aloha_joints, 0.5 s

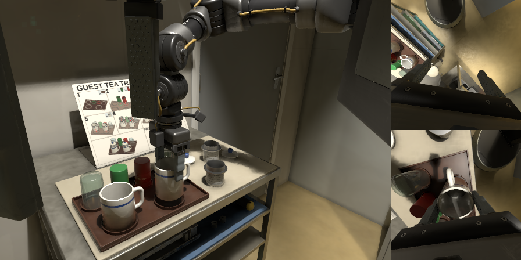R joints 89 23 -113 104 -68 -6 115, 482 -177 113, 0 0 -100, -81 59 0, 74. L joints 138 37 -116 138 -65 29 -171, 372 240 388, 0 0 -100, 0 100 0, 110. Torso joints 871. Base. Camera 286 361 442, 22 -91 -36, -97 -24 2
[2.408, 0.645, -2.017, 2.407, -1.142, 0.503, -2.990, 1.00, 1.558, 0.410, -1.971, 1.814, -1.181, -0.111, 2.015, 0.67, 0.871, 0.000, 0.000, 0.000]

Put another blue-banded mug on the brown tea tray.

[2.408, 0.645, -2.017, 2.408, -1.141, 0.504, -2.988, 1.00, 1.535, 0.407, -1.977, 1.792, -1.168, -0.127, 1.998, 0.56, 0.871, 0.000, 0.000, 0.000]
